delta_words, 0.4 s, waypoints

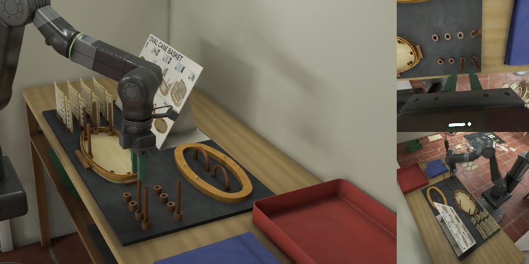R -123 669 1140, 0 100 0, 46 0 -89, 28. Base. Camera 824, 2 44 90, 100 -4 0

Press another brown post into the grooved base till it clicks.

R down 15 away 2 tipaway 0 B500500500
